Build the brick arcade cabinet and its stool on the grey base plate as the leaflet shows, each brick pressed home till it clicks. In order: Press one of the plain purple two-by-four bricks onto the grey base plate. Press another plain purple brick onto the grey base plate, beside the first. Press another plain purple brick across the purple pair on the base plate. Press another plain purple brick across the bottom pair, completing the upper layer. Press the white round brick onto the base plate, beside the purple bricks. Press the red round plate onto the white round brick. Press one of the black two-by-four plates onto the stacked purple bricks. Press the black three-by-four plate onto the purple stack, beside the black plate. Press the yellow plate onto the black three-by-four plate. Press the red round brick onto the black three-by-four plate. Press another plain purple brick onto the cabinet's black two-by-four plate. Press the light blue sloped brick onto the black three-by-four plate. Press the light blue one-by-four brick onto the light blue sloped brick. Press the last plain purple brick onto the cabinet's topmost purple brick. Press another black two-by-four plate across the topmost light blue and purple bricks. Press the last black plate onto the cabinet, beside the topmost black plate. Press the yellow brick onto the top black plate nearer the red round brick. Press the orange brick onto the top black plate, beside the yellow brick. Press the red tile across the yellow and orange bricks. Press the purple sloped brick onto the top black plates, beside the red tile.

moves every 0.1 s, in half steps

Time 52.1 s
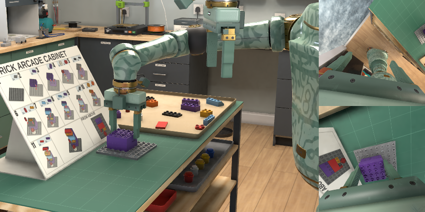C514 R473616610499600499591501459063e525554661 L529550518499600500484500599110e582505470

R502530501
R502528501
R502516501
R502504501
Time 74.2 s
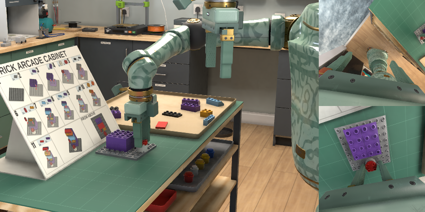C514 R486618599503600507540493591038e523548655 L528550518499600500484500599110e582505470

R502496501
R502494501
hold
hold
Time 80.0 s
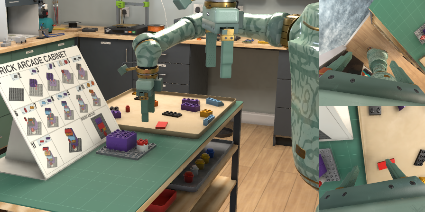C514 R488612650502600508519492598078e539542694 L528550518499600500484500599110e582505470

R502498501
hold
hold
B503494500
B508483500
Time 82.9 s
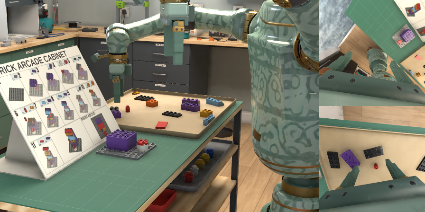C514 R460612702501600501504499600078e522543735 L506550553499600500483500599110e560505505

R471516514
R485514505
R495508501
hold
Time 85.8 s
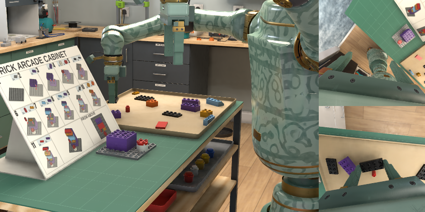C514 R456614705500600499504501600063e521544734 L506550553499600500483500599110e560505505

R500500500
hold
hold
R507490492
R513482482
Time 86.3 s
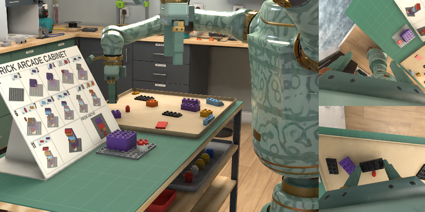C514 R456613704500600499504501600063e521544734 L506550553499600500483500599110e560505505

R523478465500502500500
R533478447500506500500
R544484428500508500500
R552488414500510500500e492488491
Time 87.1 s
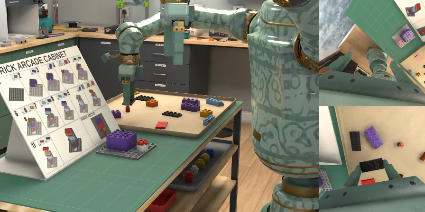C514 R473608674499600500515500599063e517541730 L506550553499600500483500599110e560505505

R537494399500510500500
R534492397500510500500
R524492398498510499500
R509494397498510499500
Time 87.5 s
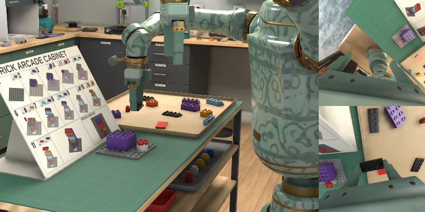C514 R479606652500600501522500597063e509541717 L506550553499600500483500599110e560505505

R490496397500510500500
R476496398499510502500
R468496399499510502500
R467498400499510502500
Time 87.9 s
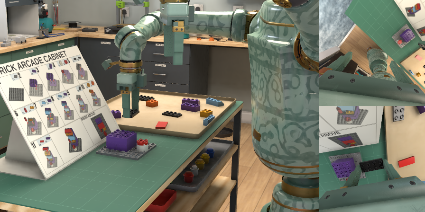C514 R475606630500600501530499595063e501542696 L506550553499600500483500599110e560505505

R469502406499510502500
R472506417499508502500
R476510433499506502500
R481512450498506503500
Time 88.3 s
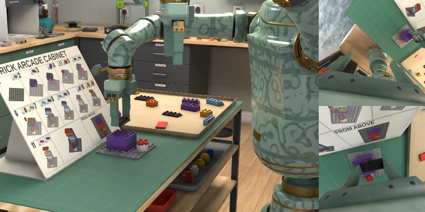C514 R469607612501600501536499593063e499544677 L506550552499600500483500599110e560505505

R487516470
R492514486
R496508495
hold
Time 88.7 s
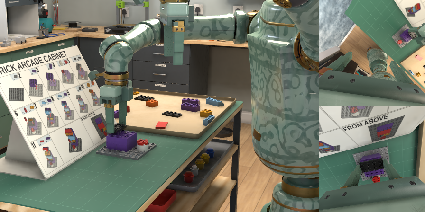C514 R467610607500600500538500593063e500546672 L506550553499600500483500599110e560505505

R502500501
hold
hold
R500502500501500498500
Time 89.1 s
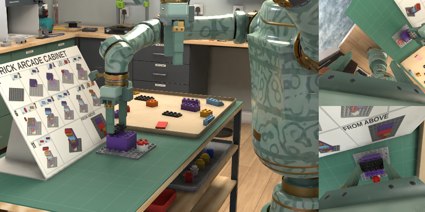C514 R468610607499600500537500593063e500546672 L506550553499600500483500599110e560505505

R500506500
R500506500
R500506500
R502506501
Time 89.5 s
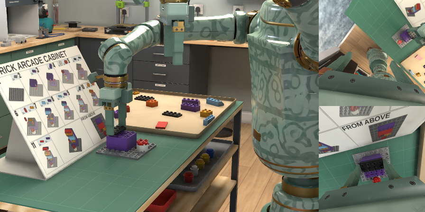C514 R467611607500600501537499593063e500547671 L506550553499600500483500599110e560505505

R502504501
hold
hold
R502512501
R502520501
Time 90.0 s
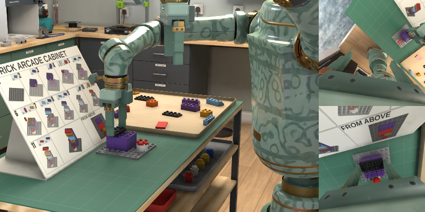C514 R467612607500600500537500593063e500547671 L506550553499600500483500599110e560505505

R502528501
R502534501499500497500
R502530501
R501528503
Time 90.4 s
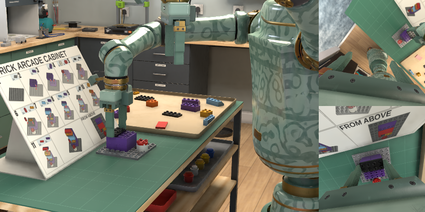C514 R467613607500600500538500593063e500548671 L507550553499600500483500599110e560505505

R501516503
R501504503
R502500501
hold
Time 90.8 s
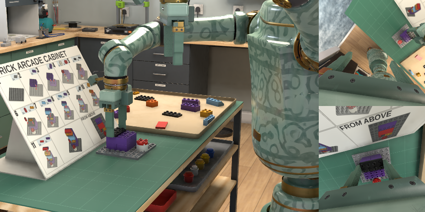C514 R467613607500600499537500593063e500548672 L506551553499600500483500599110e560505505

R502500501
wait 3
R502500501501500498510
R502500501501500498507
hold
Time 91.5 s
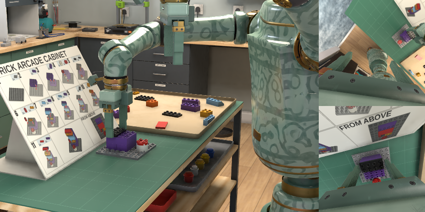C514 R467613607501600500537500593070e500548671 L506550553499600500483500599110e560505505

hold
R500492500
R500480500
R505468512500498500500
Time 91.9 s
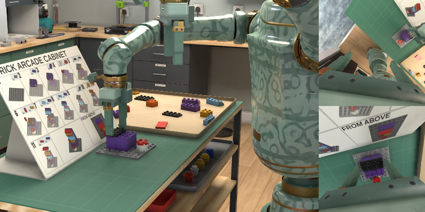C514 R467610607501600500537500593070e500547671 L506550553499600500483500599110e560505505

R512462532500492500500
R520468558500484500500
R527480582500476500500
R531492599500472500508
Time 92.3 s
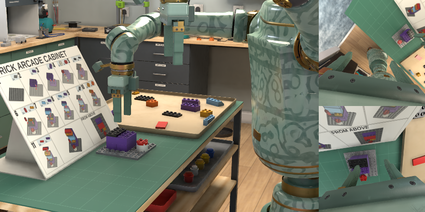C514 R472605621500600500524500597070e499542685 L506550553499600500483500599110e560505505

R532496604501470498500
R535500603501470498500
R533502602501470498500
R530504605501468498500
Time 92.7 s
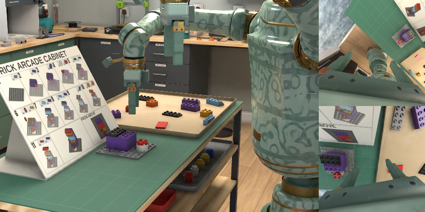C514 R478605643500600500502500600078e504540707 L506550552499600500483500599110e560505505

R524506606501468498500
R521506607501470498500
R519504608501470498500
R516506608501470498500
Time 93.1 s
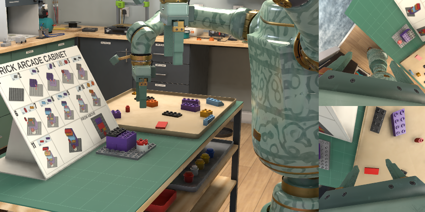C514 R483606665500600500480500598078e515539726 L506550553499600500483500599110e560505505

R516506608501468498500
R514506607501468498500
R512506608500470500500
R507504608502470501500
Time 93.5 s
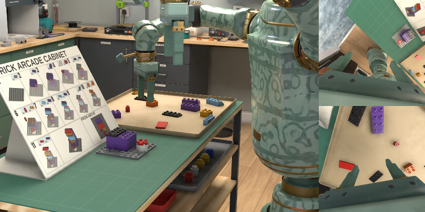C514 R485607688500600499458500591078e529540742 L506550553499600500483500599110e560505505

R505504607503470499500
R503504608501470498500
R500506608500470500500
R498506607502470501500
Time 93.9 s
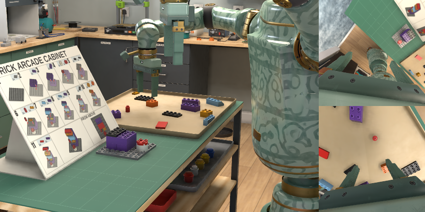C514 R485608711500600499439500579078e544543751 L506550553499600500483500599110e560505505

R495506608502470501500
R494504607500470500500
R492504606501470498500
R492506602503470499500
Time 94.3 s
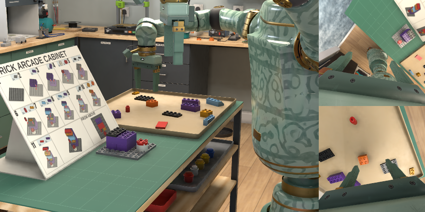C514 R484609734500600500423501564078e552545754 L506550553499600500483500599110e560505505

R492508594502472501500
R491510580502478501500
R494514563502484501500
R495516545502488501500
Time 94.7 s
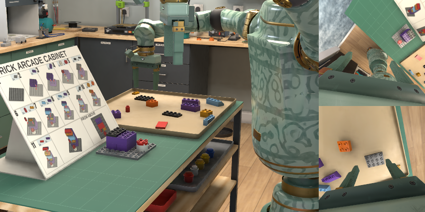C514 R483612750500600500414500551078e554546755 L506550553499600500483500599110e560505505

R496516528502492501500
R499512513
hold
hold
hold
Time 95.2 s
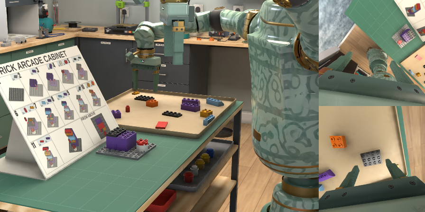C514 R482614752500600501413499549078e554546755 L506550553499600500483500599110e560505505

R500508500
R501518503497502501500
R501528503
R502532501500500500500
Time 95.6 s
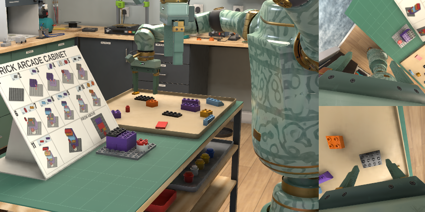C514 R482618753499600499413500550078e553546754 L506550553499600500483500599110e560505505

R501526498
R501518498
R500508500
R502504501
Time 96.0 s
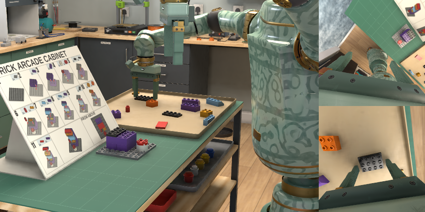C514 R482622753500600500413500549078e552547754 L506550553499600500483500599110e560505505

hold
hold
R500500500500500500460
R500500500500500500460
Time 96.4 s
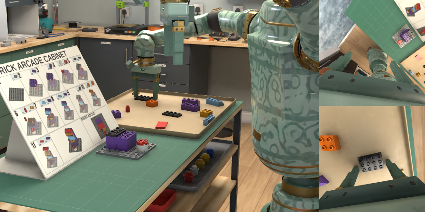C514 R482623753500600500413500549069e552547754 L506550553499600500483500599110e560505505

R500498500500500500460
R502498501500500500490
R502496501500500500490
R501490498500500500490
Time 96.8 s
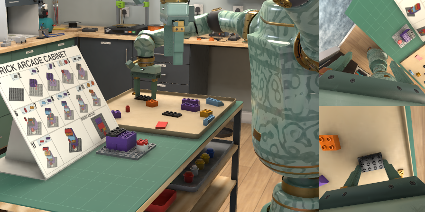C514 R482622753500600500413500549063e552547754 L506550553499600500483500599110e560505505

R500478500
R500460500
R500450500
R501464498
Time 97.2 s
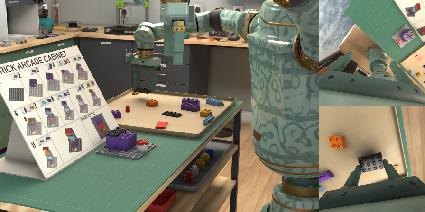C514 R482614753499600500413499549063e554546755 L506550553499600500483500599110e560505505

hold
hold
hold
hold
R502490492500498500500
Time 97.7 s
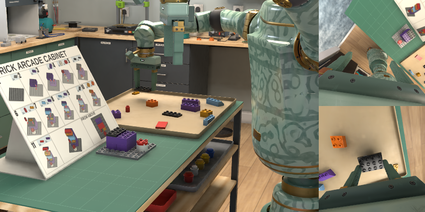C514 R482614753500600500413500549063e554546755 L506550553499600500483500599110e560505505

R503482479500496500500
R505478459500488500500
R510480439500480500500
R512486419500474500500
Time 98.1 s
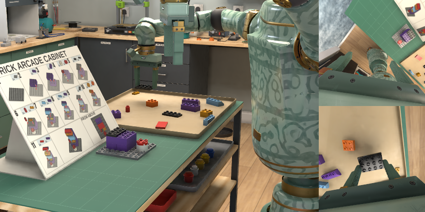C514 R483610744499600500409499542063e555546755 L506550553499600500483500599110e560505505

R513490401498468499500
R513492394498464499500
R513494394498464499500
R511494393498466499500
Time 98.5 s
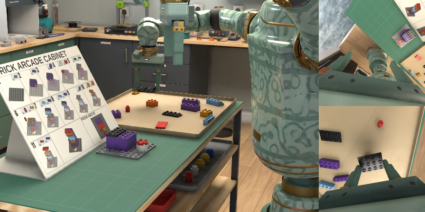C514 R486608723499600500402499518063e551545754 L506550553499600500483500599110e560505505

R510494395498466499500e456486484
R508494394498466499500
R506492393498464499500
R504494394498464499500
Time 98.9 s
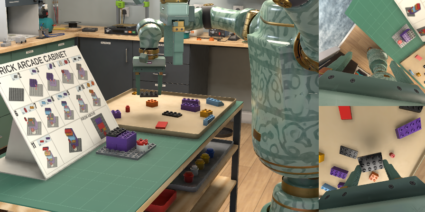C514 R487607700500600500400500493063e540542749 L506550553499600500483500599110e560505505

R501494394497466501500
R499494393497466501500
R498494395497464501500
R494494395498464499500
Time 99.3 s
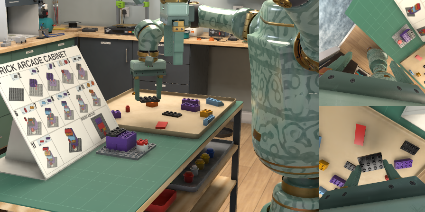C514 R487606678500600499406500467063e525540738 L506550553499600500483500599110e560505505

R492494394498466499500
R489494395499466502500e436486419
R488494396499464502500
R486494395497466501500
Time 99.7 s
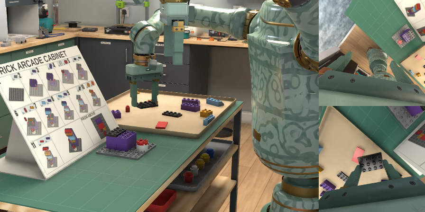C514 R485605655500600500417500444063e511538721 L506550553499600500483500599110e560505505

R484494396497466501500
R482496395499464502500
R481496397499464502500
R479496396497466501500
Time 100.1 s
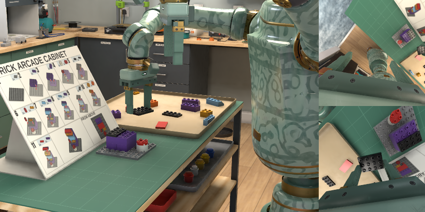C514 R481604633501600499435500424063e503537701 L506550553499600500483500599110e560505505

R477498399497466501500
R479502407499468502500
R482506416499472502500
R484510431499478502500
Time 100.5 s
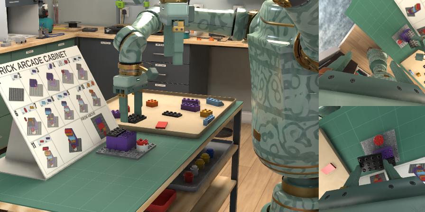C514 R477604612501600499454500411063e500537680 L506550552499600500483500599110e560505505

R486514448499482502500
R490514469499490502500
R495514485499496502500
R498508496
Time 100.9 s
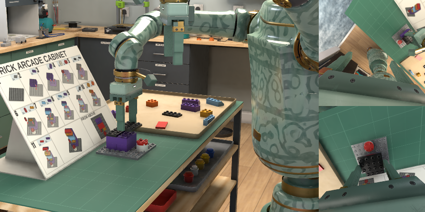C514 R475608604501600499462499407063e500540671 L506550553499600500483500599110e560505505

R500502500
hold
R500500500
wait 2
R502504501
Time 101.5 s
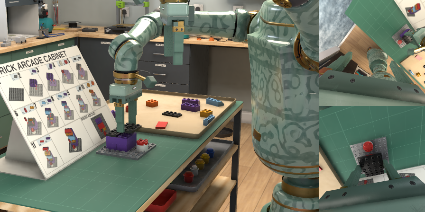C514 R475608604500600499462499407063e500540671 L506550553499600500483500599110e560505505

R503510499
R502512501
R500510500
R499508502
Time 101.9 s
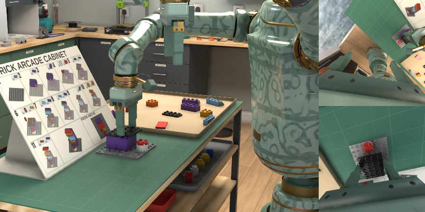C514 R475611604500600499462499407063e500541671 L506550553499600500483500599110e560505505

R500506500
R500504500
R502504501
R502504501
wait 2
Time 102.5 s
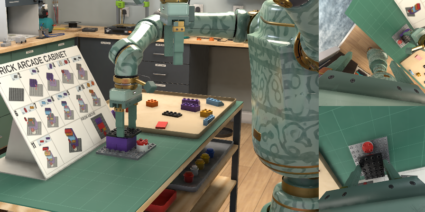C514 R475612604500600499462499407063e500542671 L506550553499600500483500599110e560505505

R502500501
R502496501
hold
R500498500
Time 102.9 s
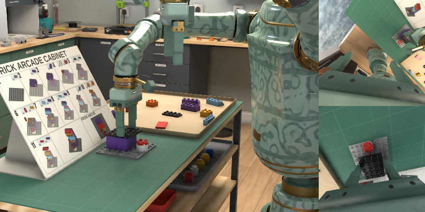C514 R475611604500600499462499407063e500542671 L506550553499600500483500599110e560505505

R500502500
R502504501
hold
R502504501
hold
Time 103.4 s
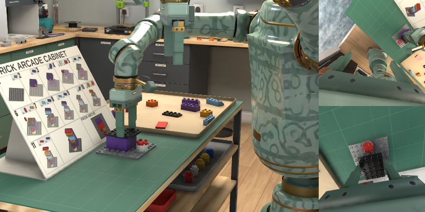C514 R475612604500600499462499407063e500542671 L506550553499600500483500599110e560505505

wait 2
R502512501
R502520501
R502528501
R502534501
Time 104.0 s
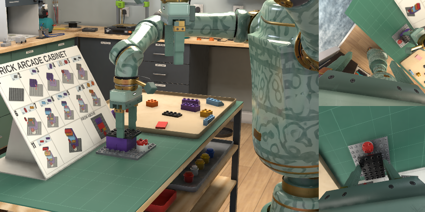C514 R475613604500600499462499407063e500543671 L506550553499600500483500599110e560505505

hold
hold
R502514501
R502504501
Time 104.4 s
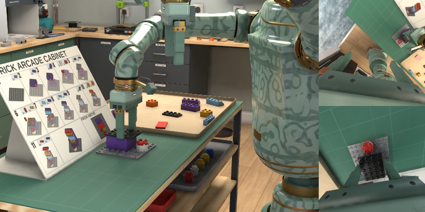C514 R475613604500600499462499407063e500543671 L506550553499600500483500599110e560505505

R502500501
hold
hold
hold
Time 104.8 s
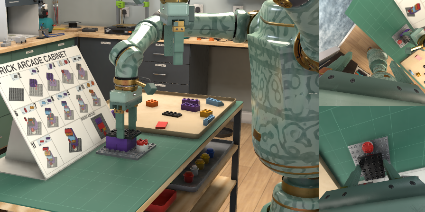C514 R475613604500600499462499407063e500543671 L506550553499600500483500599110e560505505

R502500501500500500510
R502500501500500500507
hold
hold
R500496500
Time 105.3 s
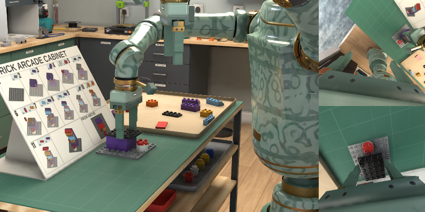C514 R475613604500600499462499407070e500543671 L506550553499600500483500599110e560505505

R500486500
R501474503
R506466522500506500500
R509464544500512500500
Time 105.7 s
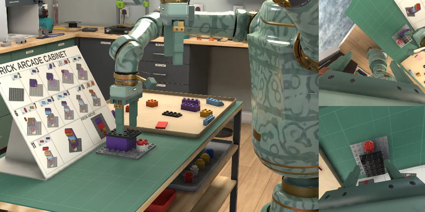C514 R475608606500600499461499408070e500540673 L506550552499600500483500599110e560505505

R513474574501520498500
R517486595501528498460
R520494606501532498460
R519498608500534500460
